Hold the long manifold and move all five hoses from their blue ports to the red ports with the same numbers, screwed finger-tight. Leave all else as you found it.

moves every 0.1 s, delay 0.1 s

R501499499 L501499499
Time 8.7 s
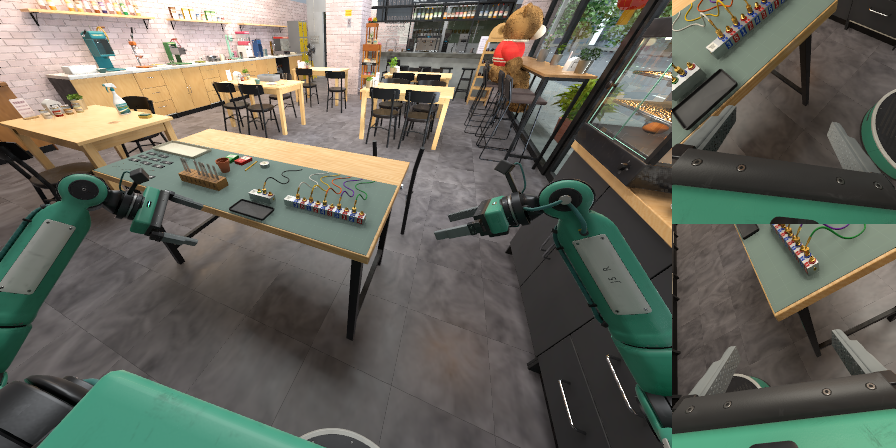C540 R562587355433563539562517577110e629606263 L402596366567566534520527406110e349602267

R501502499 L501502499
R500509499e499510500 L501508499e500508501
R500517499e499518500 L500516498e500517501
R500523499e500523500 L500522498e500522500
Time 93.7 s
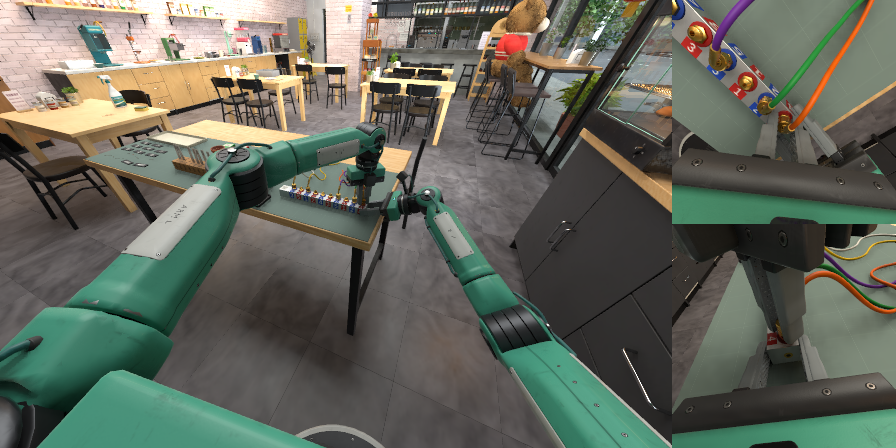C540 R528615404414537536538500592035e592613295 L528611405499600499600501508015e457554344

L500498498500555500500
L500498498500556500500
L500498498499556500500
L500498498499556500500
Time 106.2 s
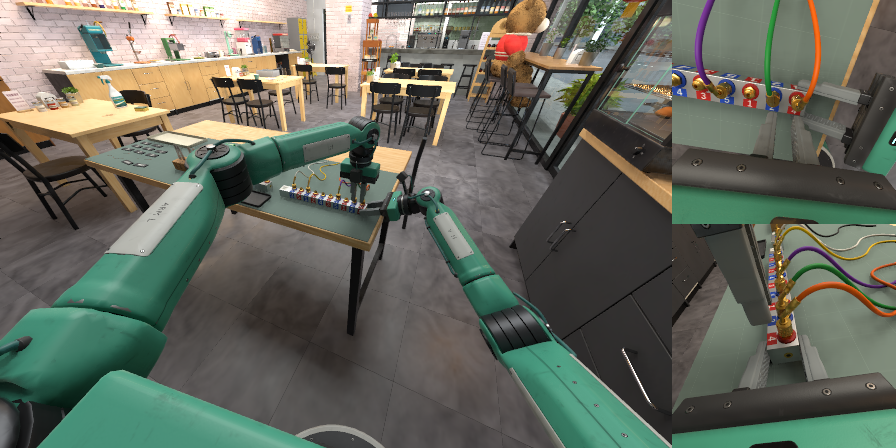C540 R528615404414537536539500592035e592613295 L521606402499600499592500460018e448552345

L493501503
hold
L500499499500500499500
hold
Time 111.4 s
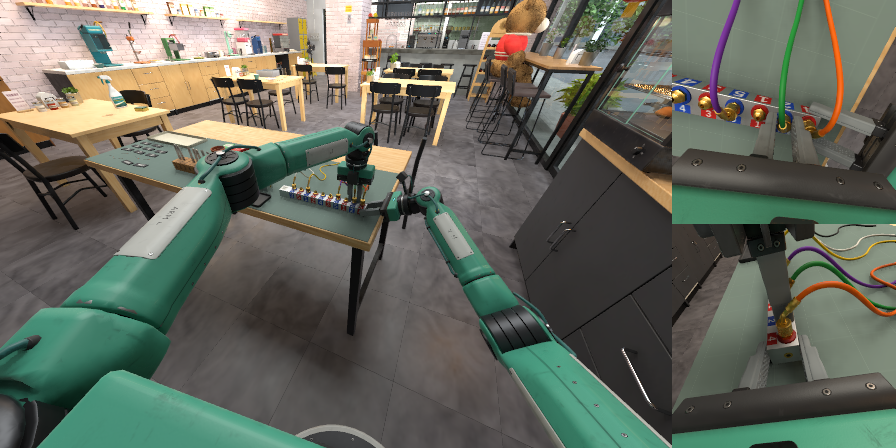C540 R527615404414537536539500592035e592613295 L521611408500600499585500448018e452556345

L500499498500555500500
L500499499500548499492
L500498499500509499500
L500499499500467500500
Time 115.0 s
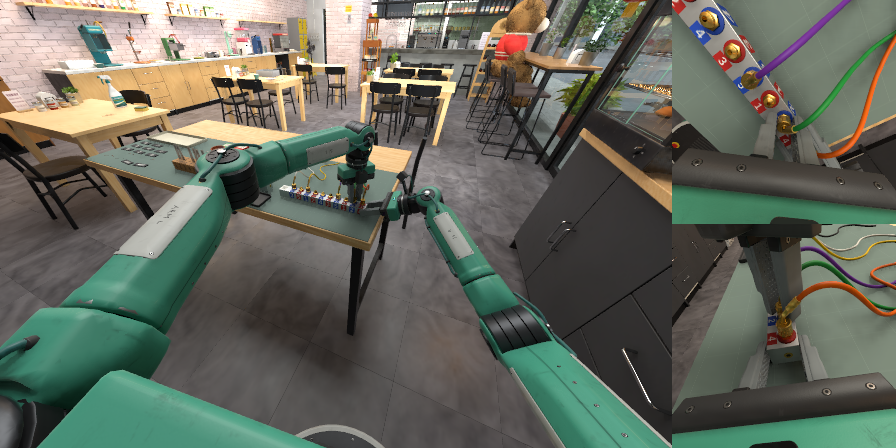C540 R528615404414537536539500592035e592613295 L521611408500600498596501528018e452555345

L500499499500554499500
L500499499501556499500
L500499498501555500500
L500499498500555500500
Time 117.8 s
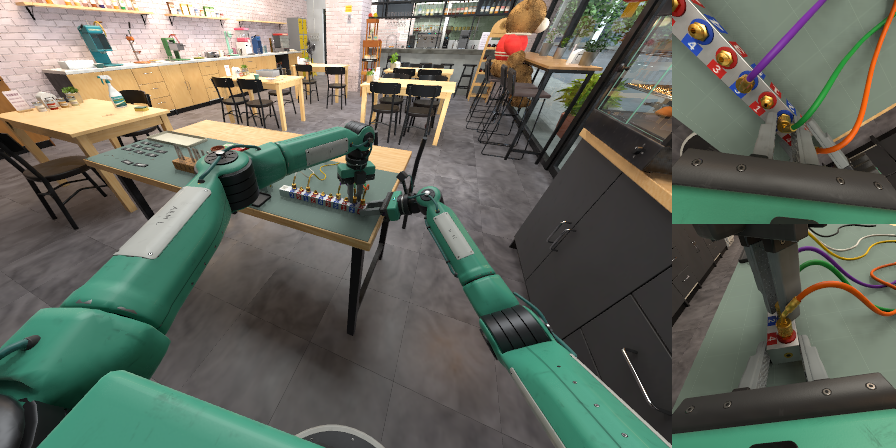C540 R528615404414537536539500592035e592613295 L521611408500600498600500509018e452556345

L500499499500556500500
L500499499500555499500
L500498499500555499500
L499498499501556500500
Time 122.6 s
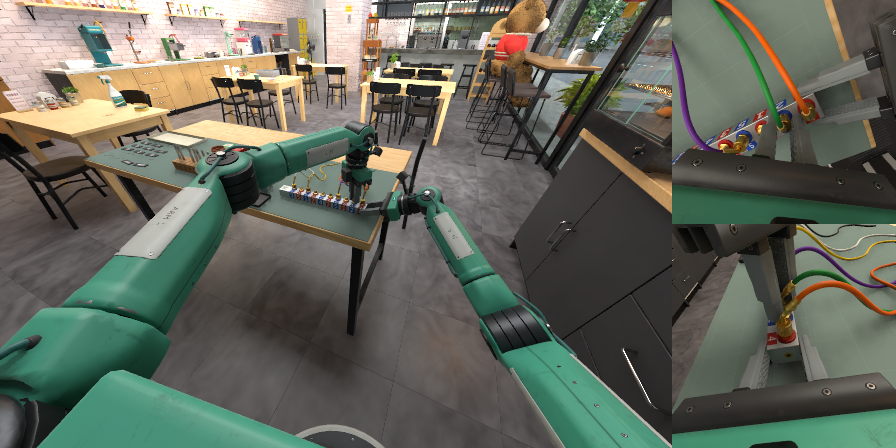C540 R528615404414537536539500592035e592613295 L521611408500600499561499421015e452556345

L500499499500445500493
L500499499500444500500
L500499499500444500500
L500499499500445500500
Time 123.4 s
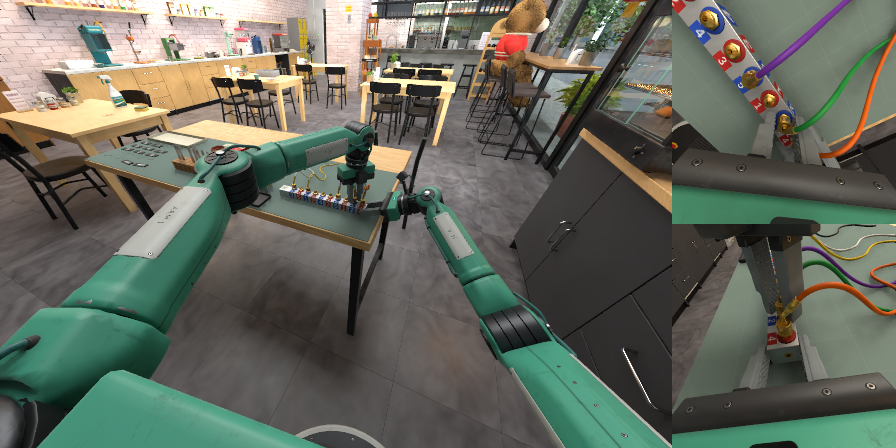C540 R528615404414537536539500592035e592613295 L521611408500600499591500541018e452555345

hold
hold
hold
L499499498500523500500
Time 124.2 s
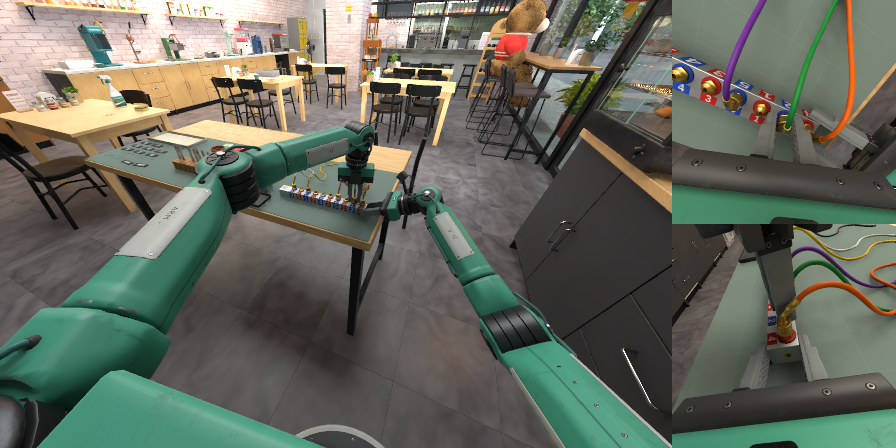C540 R528615404414537536539500592035e592613295 L521611408500600498595500468018e452556345

L500499499500556499500
L500499498500555499500
L500499498501548499492
L500498499501510500500
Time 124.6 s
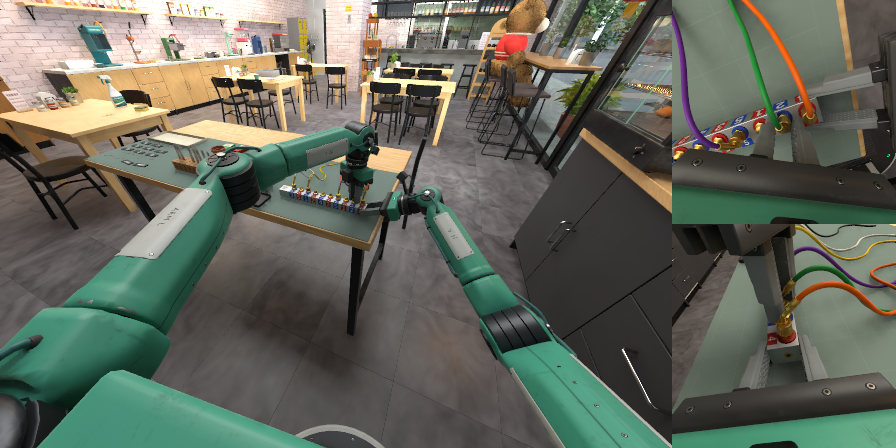C540 R528615404414537536539500592035e592613295 L521611408500600498544499410015e452556345

L500498499500468500500
L500498499500448500493
L500498499500444500500e505498500
L500498499500444501500
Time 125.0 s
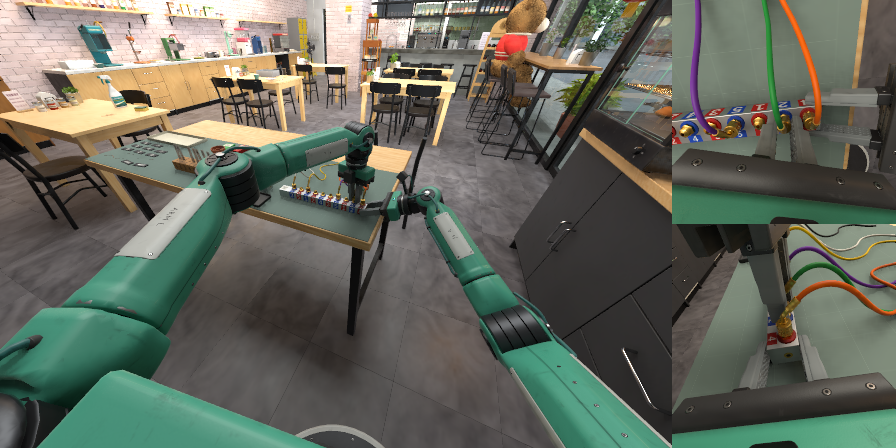C540 R528615404414537536539500592035e592613295 L521611408500600498588499453015e452556345

L500499499500445501500
L500499499500444500500
L500499499500448500510
L500499499500468500503
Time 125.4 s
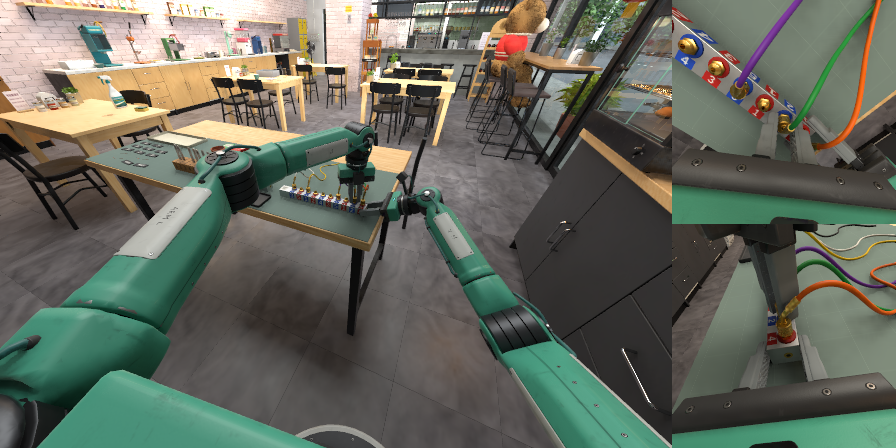C540 R528615404414537536539500592035e592613295 L521611408500600498595500532019e452555345

L500499499500488500500
L499499498
L499499498500504500500
L500499499500524500500
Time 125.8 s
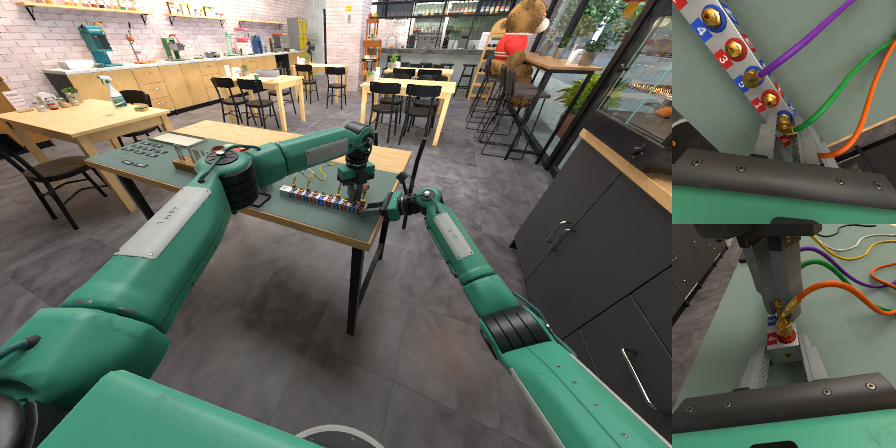C540 R528615404414537536539500592035e592613295 L521611408500600498592500540018e452555345

L500499499500544500500
L500499498500554500500
L500499498501556500500
L500499499501556499500
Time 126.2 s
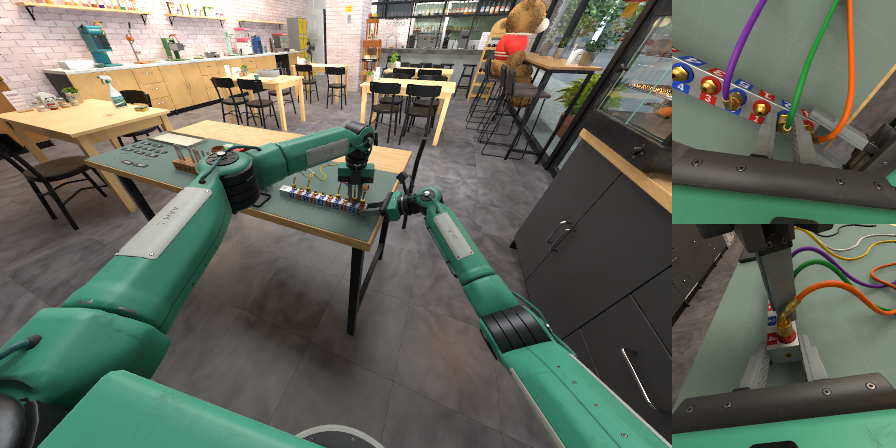C540 R528615404414537536539500592035e592613295 L521612407500600498595500467018e452556345

L500498499500555499500
L500498499500556500500
L500499498500548500492
L500499498500509500500
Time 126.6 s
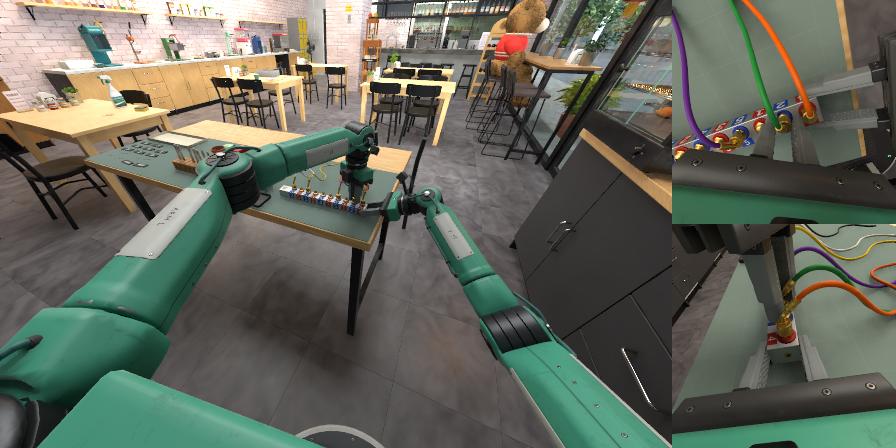C540 R528615404414537536539500592035e592613295 L521611408500600498543499410015e452556345

L500499499500468500493
L500499499500448500500
L500499499500444500500
L500499499500444501500
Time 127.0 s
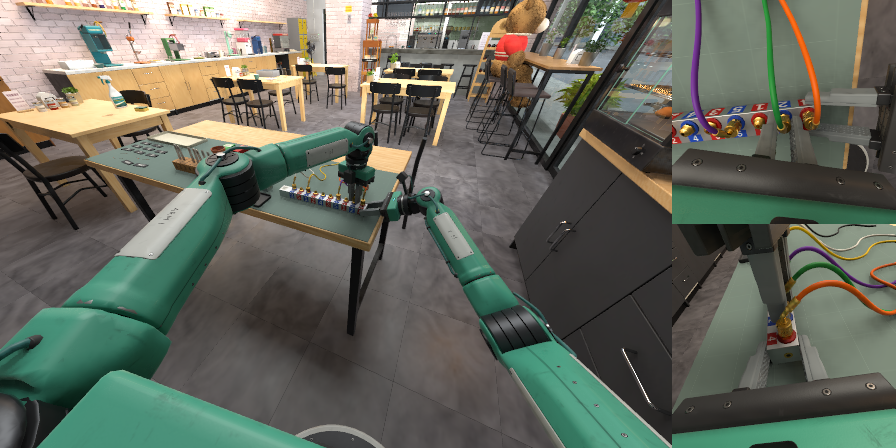C540 R528615404414537536539500592035e592613295 L521611408500600498588499453015e452556345

L500499499500445501500
L500499499500444500500e505497500
L500499499500448500510
L500499499500468501503
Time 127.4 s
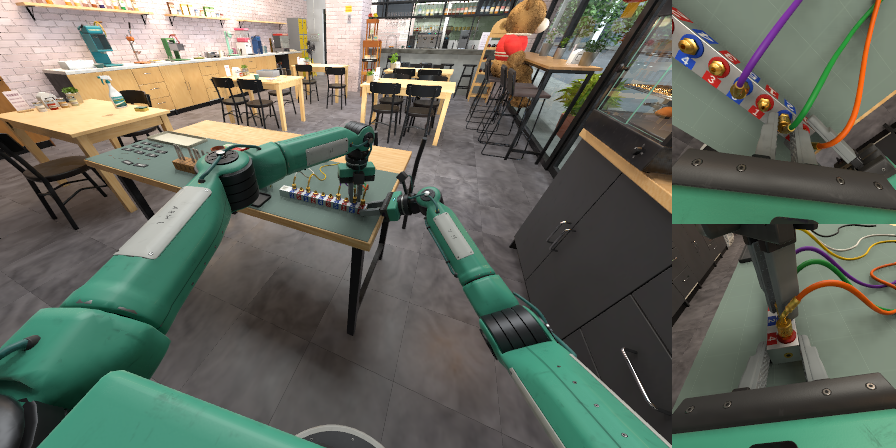C540 R528615404414537536539500592035e592613295 L521611408500600498595500532018e452555345

L500499499500489500500
L500499498
L499499498500504500500
L499499498500523500500
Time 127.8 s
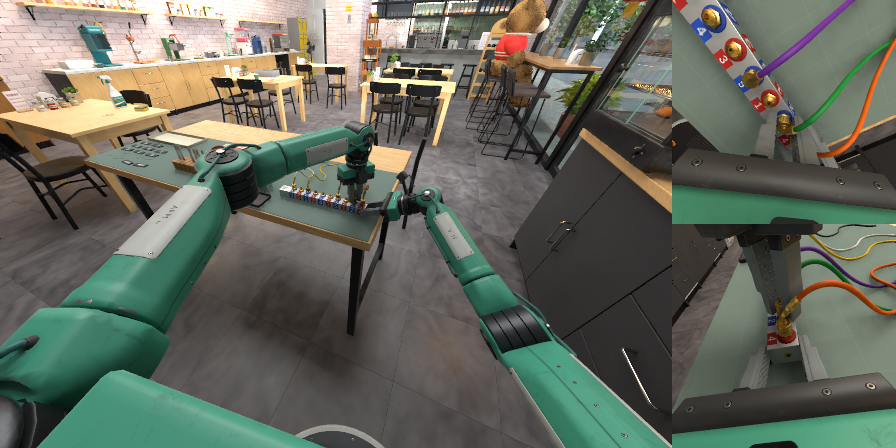C540 R528615404414537536539500592035e592613295 L521611408500600498592500540018e452555345

L500499499500544500500
L500499499500554500500
L500499498501555500500
L500499498501556499500
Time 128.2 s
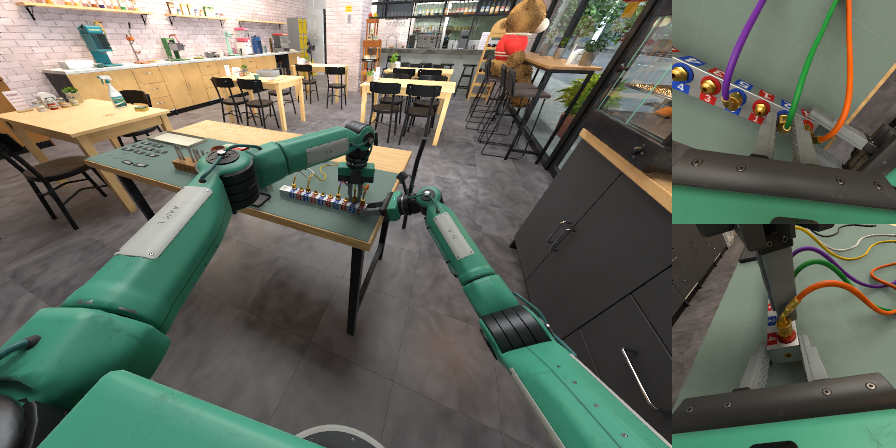C540 R528615404414537536539500592035e592613295 L521611407500600498595500468018e452555345

L500499499500556500500
L500499499500555500500
L500499499500548499492
L499499499500509500500
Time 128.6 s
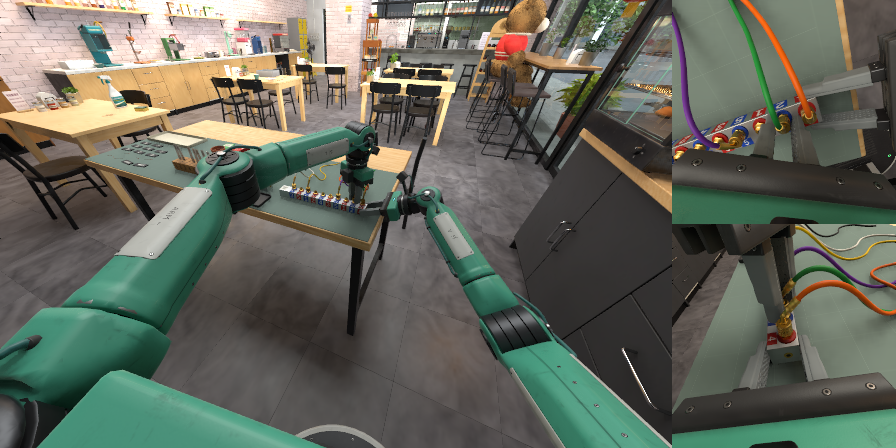C540 R528615404414537536539500592035e592613295 L521611408500600498543498410015e452556345

L500499499500467500500
L500499499500448500500
L500499499500444500493
L500499499500445501500
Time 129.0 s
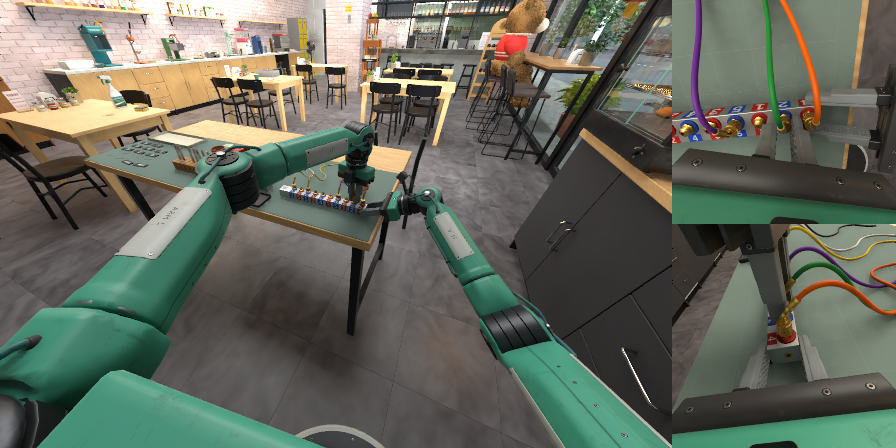C540 R528615404414537536539500592035e592613295 L521611408500600498588499453015e452556345

L500499499500444501500
L500499499500445501500
L500499499500449500510
L500499499500468500503
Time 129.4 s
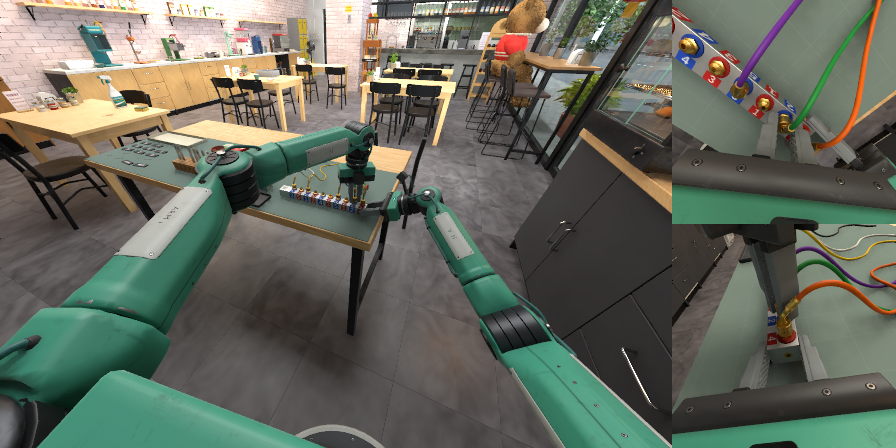C540 R528615404414537536539500592035e592613295 L521611408500600498595500532024e452555345

hold
L500499498500498501500
L499499498500504500500
L499499499500523500500
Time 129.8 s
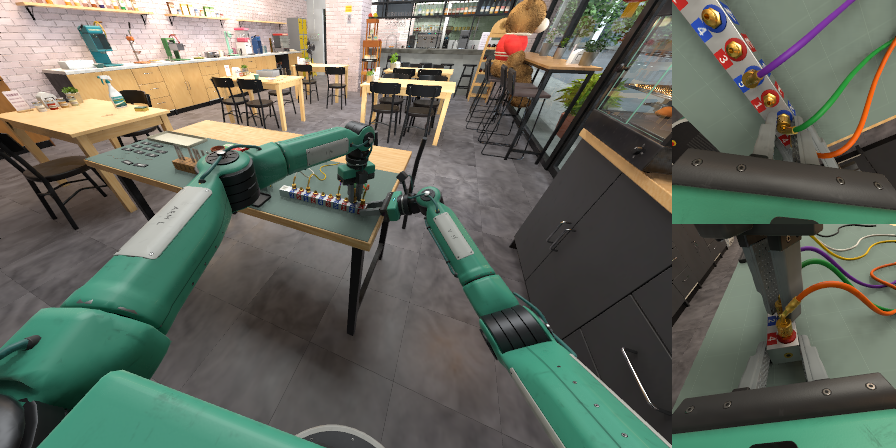C540 R528615404414537536539500592035e592613295 L521611408500600498592501539018e452555345

L499499499500544500500
L501499498501554500500
L500499498501556499500
L500499499500556499500
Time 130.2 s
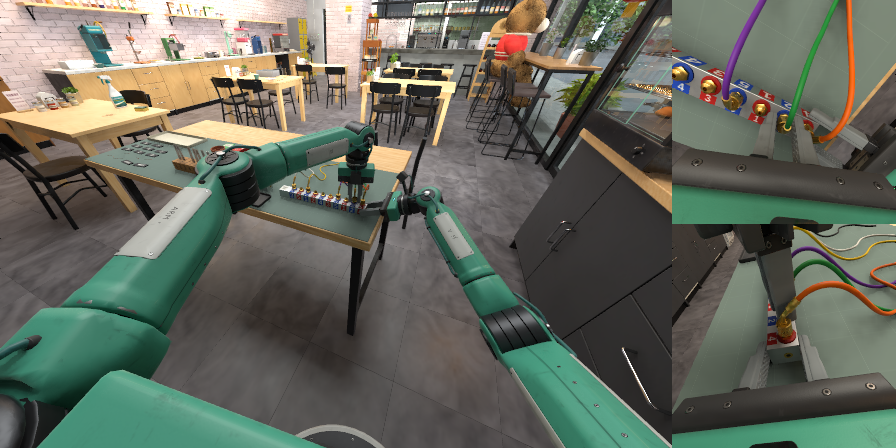C540 R528615404414537536539500592035e592613295 L521611407500600499595500468018e452556345

L500499499500556500500
L500499499500556500500
L500499499500548500492
L500499499500509500500
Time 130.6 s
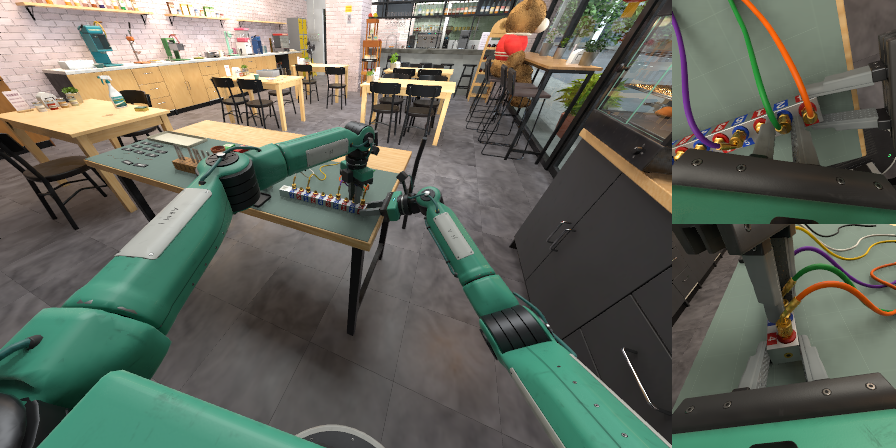C540 R528615404414537536539500592035e592613295 L521611408500600498543498410015e452556345

L500499499500467500493
L500499499500448500500
L500499499500444500500
L500499499500445500500e503497499
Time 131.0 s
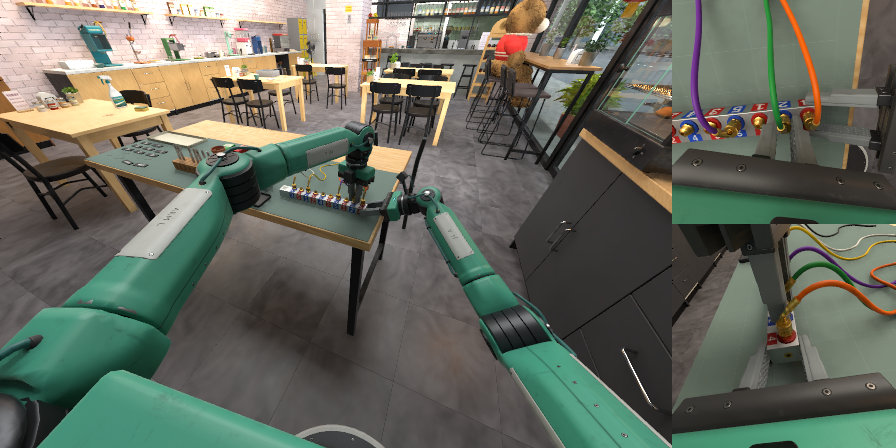C540 R528615404414537536539500592035e592613295 L521611408500600498588499453015e452556345

L500499499500444501500
L500499499500445501500
L500499499500449500510
L500499499500468500503
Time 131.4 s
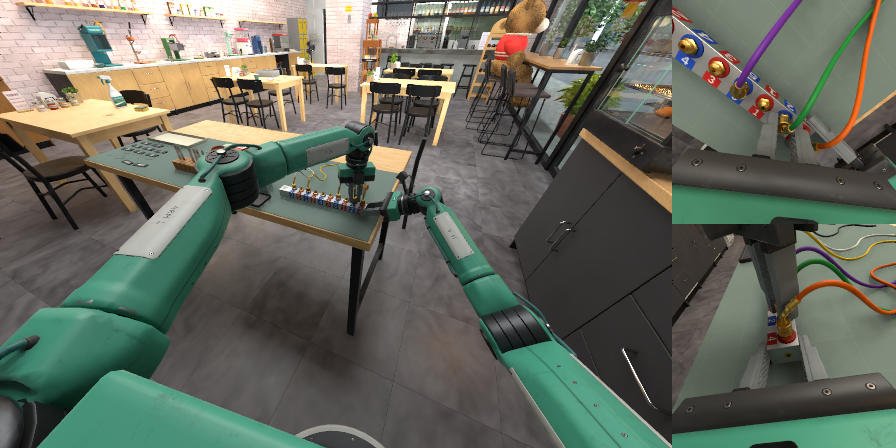C540 R528615404414537536539500592035e592613295 L521611408500600498595500532018e452555345

L500499499500489500500
L500499498
hold
hold
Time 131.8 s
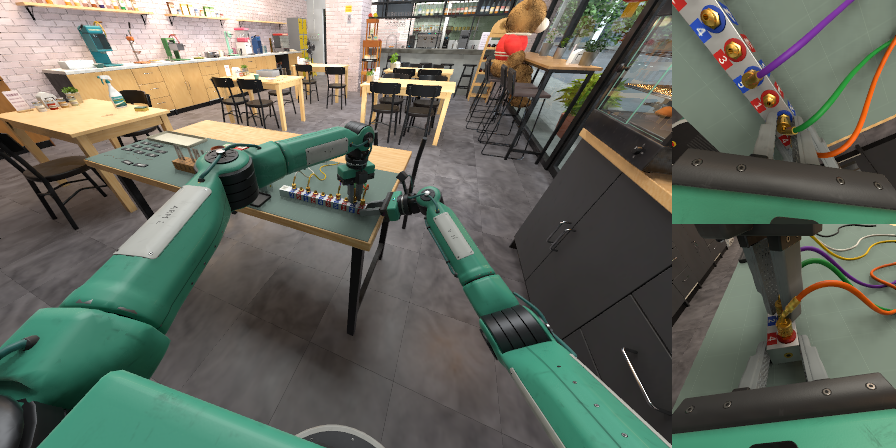C540 R528615404414537536539500592035e592613295 L521611408500600498591500541018e452555345

hold
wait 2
L500499499500523500500
L500499499500546500500
L500499498501554500500
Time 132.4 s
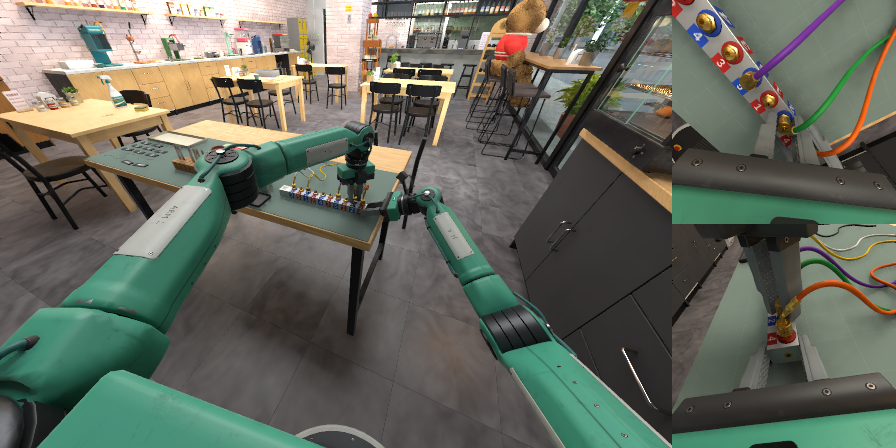C540 R528615404414537536539500592035e592613295 L521611408500600498598500518018e452555345

L499499498501554500500
L499499499500555500500
L500499499500555500500
L501499499500556499500
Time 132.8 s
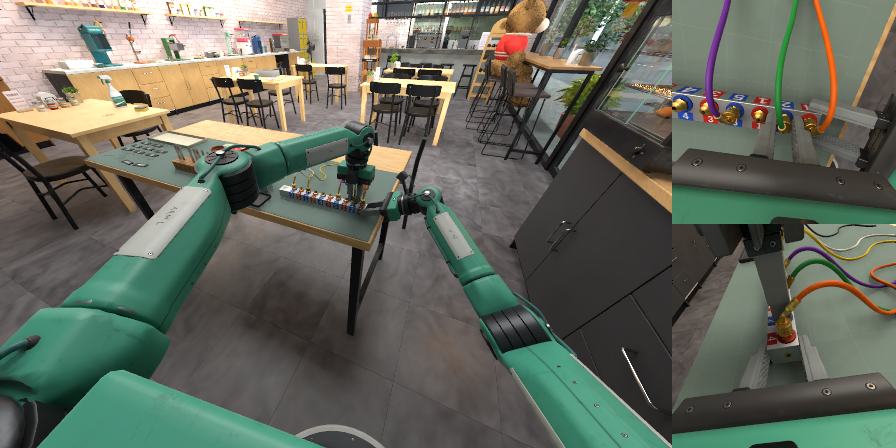C540 R528615404414537536539500592035e592613295 L521611408500600498580499440018e452556345

L500498499500548499492
L500499499500509500500
L500498499500467500500
L500498499500448500500
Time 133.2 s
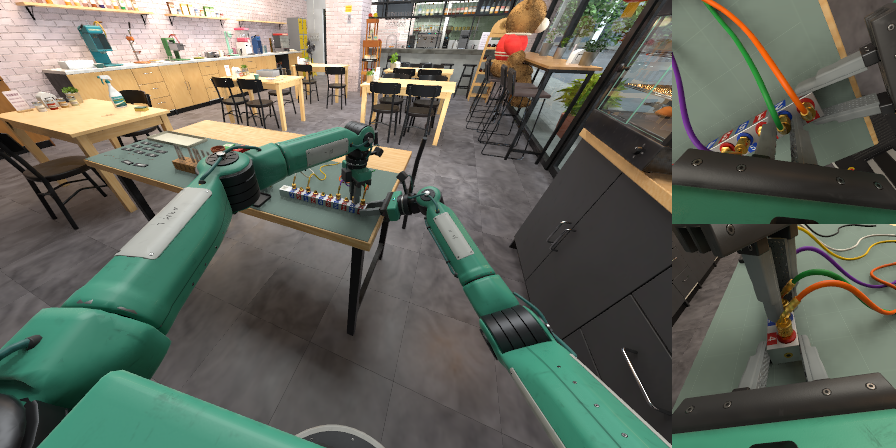C540 R528615404414537536539500592035e592613295 L521611408500600498554498416015e452556345

L500499499500445501493
L500499499500444501500
L500499499500444501500
L500499499500445500500
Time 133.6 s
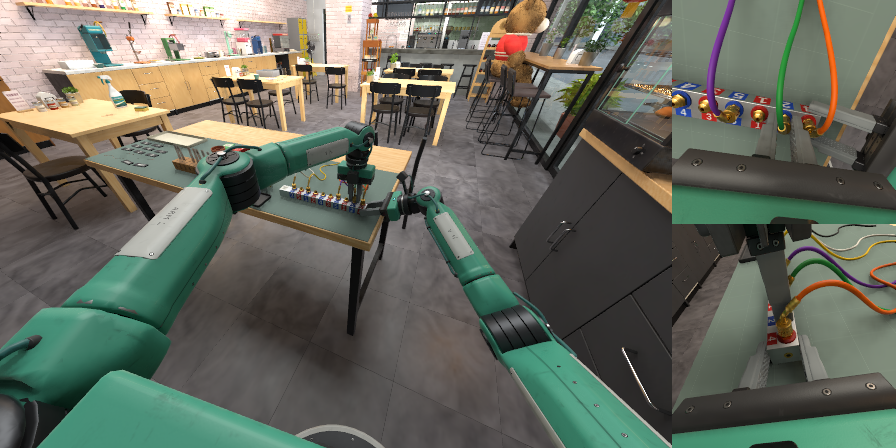C540 R528615404414537536539500592035e592613295 L521611408500600498599500483015e452556345

L500499499500448500510
L500499499500467501503
L500499498500489501500
hold
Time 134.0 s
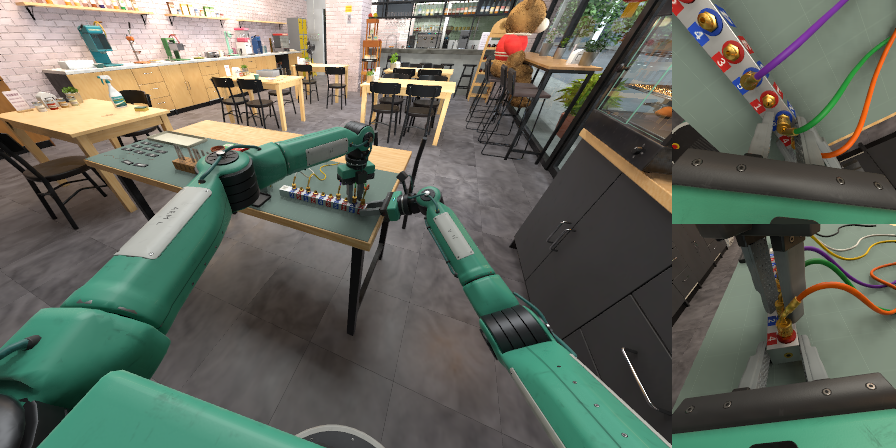C540 R528615404414537536539500592035e592613295 L521611408500600498591501542018e452555345

L499499499500504500500
L499499499500523500500
L500499498501544500500
L500499498501554499500
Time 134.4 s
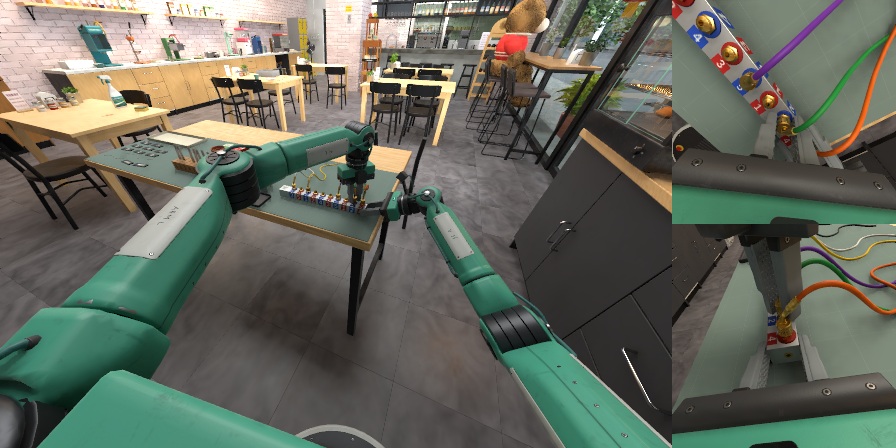C540 R528615404414537536539500592035e592613295 L521611408500600498598501519018e452555345

L500499499500555499500
L500499499500556500500
L500498499500556500500
L500498498500555500500
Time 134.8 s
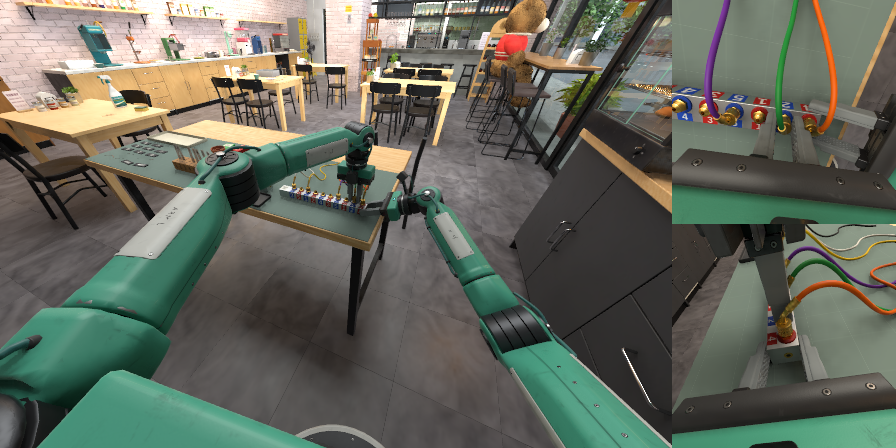C540 R528615404414537536539500592035e592613295 L521611408500600498580499440018e452556345

L500499499500548499492
L500499499500509500500
L500499499500468500493
L500499499500448500500
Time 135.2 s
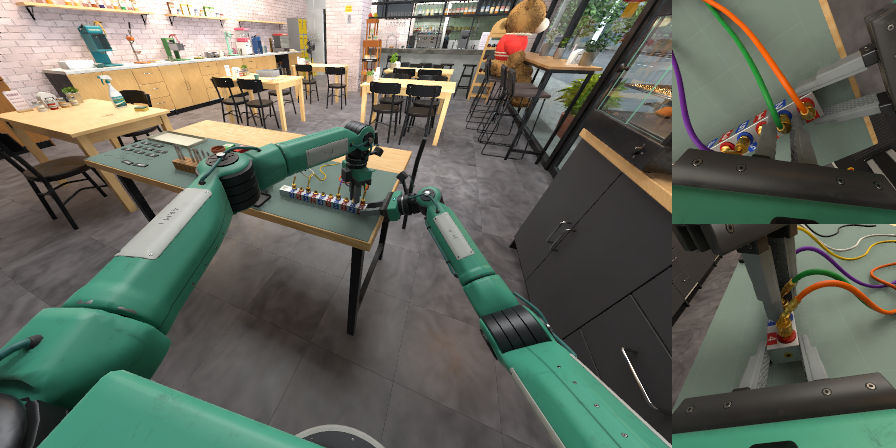C540 R528615404414537536539500592035e592613295 L521611408500600498554499416015e452556345

L500499499500444500500
L500499499500444500500e503497499
L500499499500445501500
L500499499500445501500
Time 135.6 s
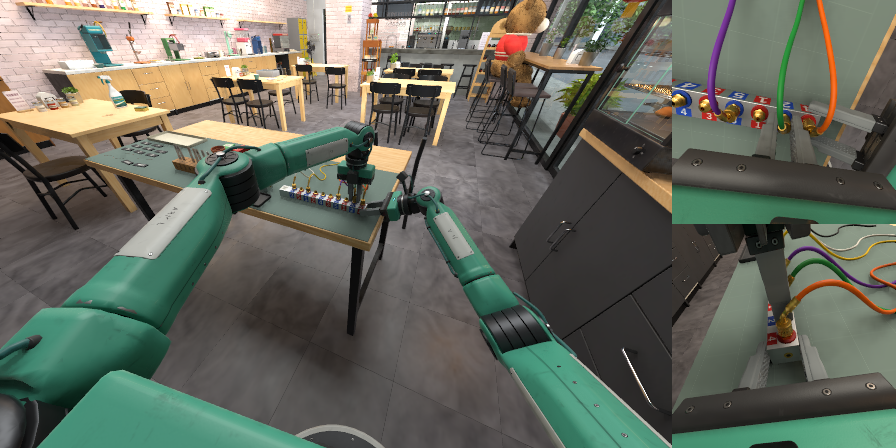C540 R528615404414537536539500592035e592613295 L521611408500600498599499484015e452555345

L500499499500449500510
L500499499500468500503
L499499498500489500500
L500499498500498500500
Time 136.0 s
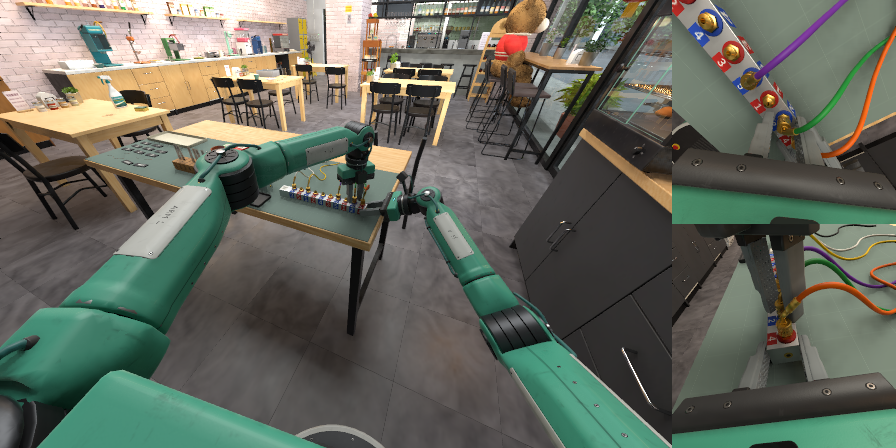C540 R528615404414537536539500592035e592613295 L521611408500600498591501542018e452555345

L500499499500504500500
L500499499500524500500
L500499498500544500500
L500499498500553500500
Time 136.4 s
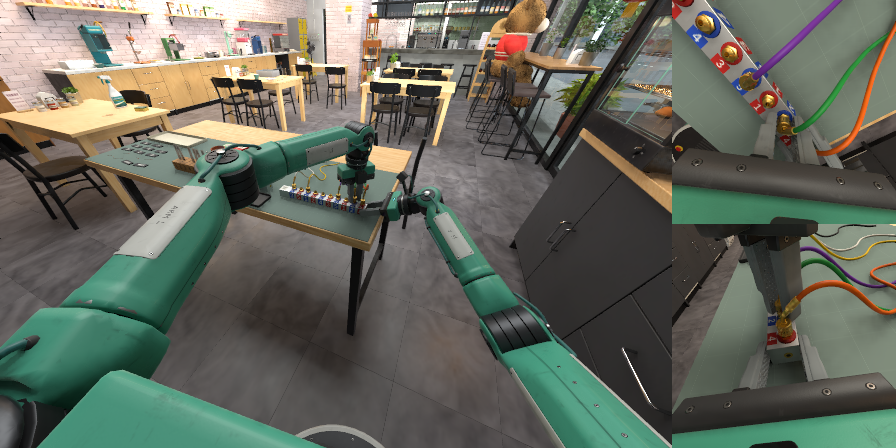C540 R528615404414537536539500592035e592613295 L521611408500600498598500519018e452555345

L500499499501555500500
L499499499501556499500
L499499499500556499500
L500499499500556500500
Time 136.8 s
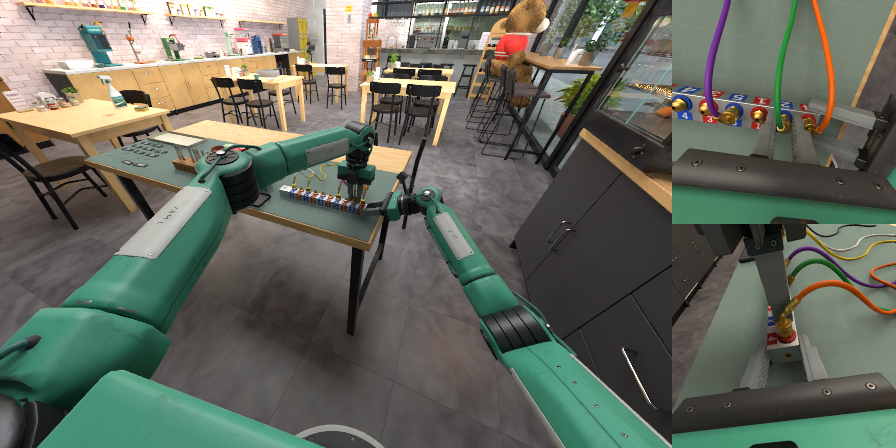C540 R528615404414537536539500592035e592613295 L521611408500600498581499441018e452556345

L501499499500548500492
L500499498500509500500
L500499499500468500500
L500499499500448500500
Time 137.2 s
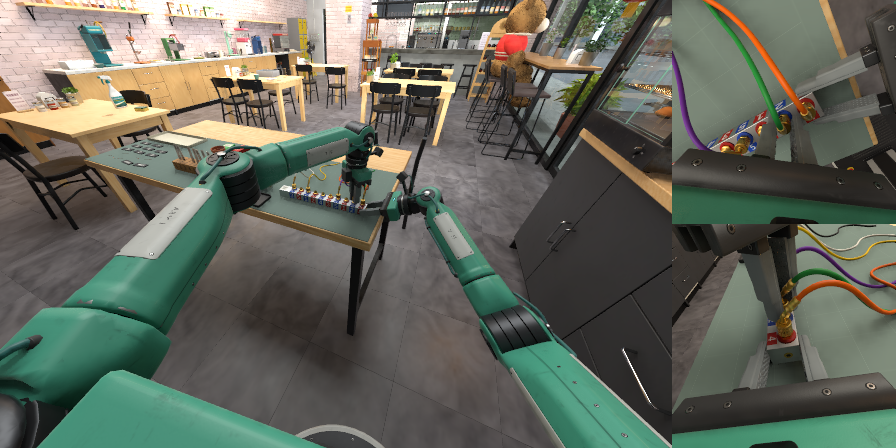C540 R528615404414537536539500592035e592613295 L521611408500600498554499416015e452556345

L500499499500444500493
L500499499500444500500
L500499499500444501500
L500499499500444501500
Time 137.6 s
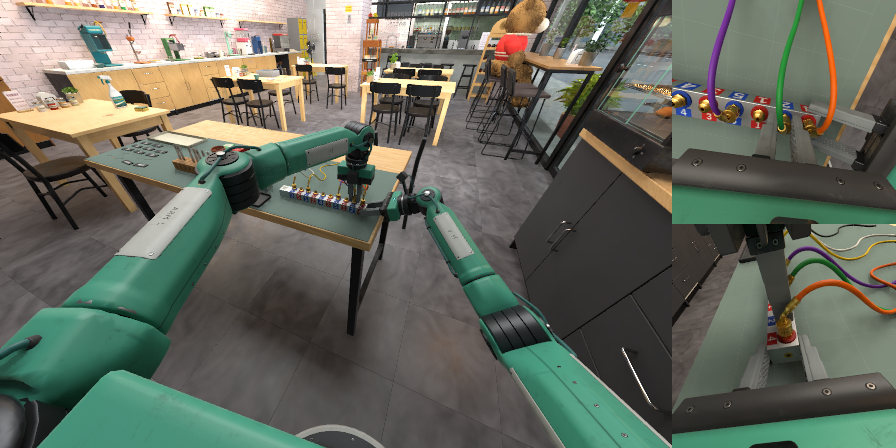C540 R528615404414537536539500592035e592613295 L521611408500600498599499483015e452556345

L500499499500448500510
L500499499500468500503
L499499498
hold
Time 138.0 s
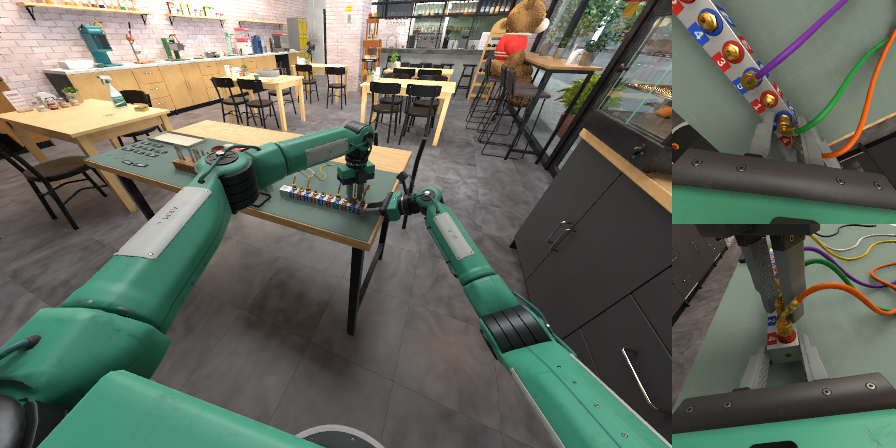C540 R528615404414537536539500592035e592613295 L521611408500600498591500542018e452555345

L499499499500504500500
L500499499500523500500
L500499498500544500500
L500499498501554500500
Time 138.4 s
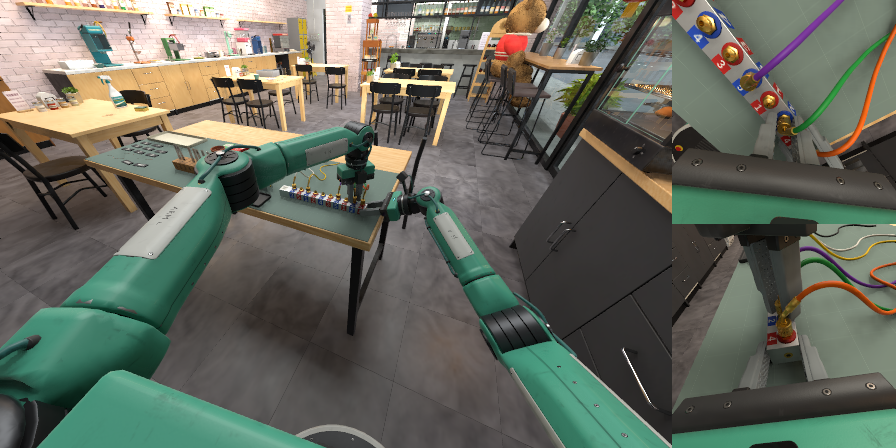C540 R528615404414537536539500592035e592613295 L521611408500600498598500520018e452556345

L500499499501556500500
L500499499500555500500
L500499499500555499500
L500499499500556499500
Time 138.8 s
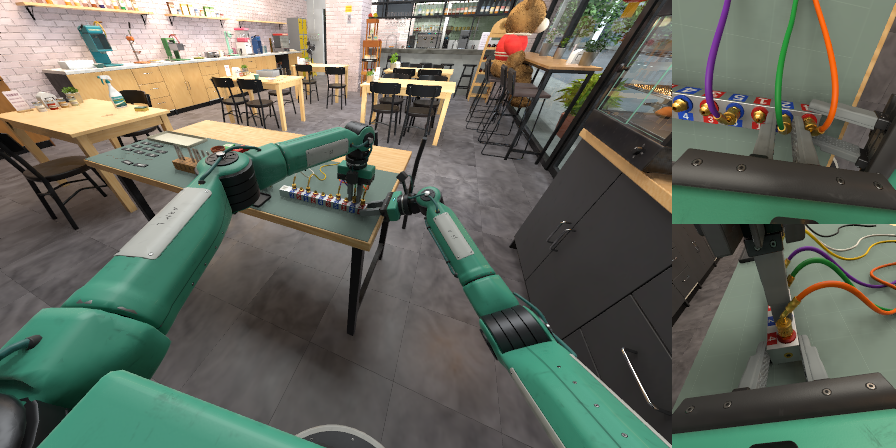C540 R528615404414537536539500592035e592613295 L521611408500600498581499441018e452556345

L500499499500548500492
L500499498500510500500
L500499499500468500493
L500499499500448500500
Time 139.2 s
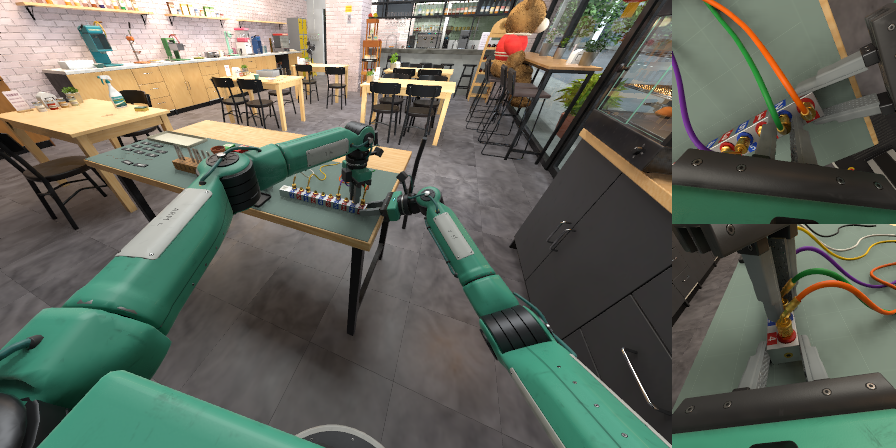C540 R528615404414537536539500592035e592613295 L521611408500600498553498415015e452556345

L500499499500443500500
L500499499500444501500e506497499
L500499499500445501500
L500499499500444500500
